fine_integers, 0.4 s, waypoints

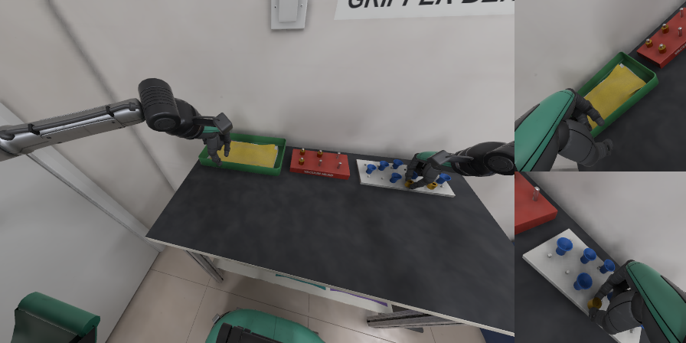R 599 -328 27, -1 -1 -100, 99 17 -1, 4, tips 15 33 124, 16 59 125, 6 44 68, -10 40 60, -21 39 55. L 493 217 129, 0 0 -100, -99 12 0, 12, tips 15 -27 124, 15 -66 126, 6 -43 74, -10 -40 66, -21 -39 60. Base. Head 14 35. Camera 173 22 446, 66 20 -73, 24 -97 -5
59933,-32840,2714,-20258,-23969,188,353,1518,3306,12415,1566,5908,12531,647,4409,6802,-969,4023,6047,-2068,3906,5458,49290,21676,12914,20801,-23528,-64,1224,1502,-2749,12425,1515,-6613,12563,643,-4332,7413,-979,-4005,6602,-2108,-3911,5968,0,0,0,2481,6192

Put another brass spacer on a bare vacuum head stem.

59954,-32840,3074,-20257,-23970,188,0,1711,4972,11892,1875,4339,11978,650,4415,6405,-967,4122,5660,-2099,4033,5193,49295,21676,12909,20799,-23528,-65,1233,1495,-2761,12425,1467,-6663,12511,638,-4338,7429,-983,-4002,6540,-2083,-3904,5974,1,-7,1,2481,6190
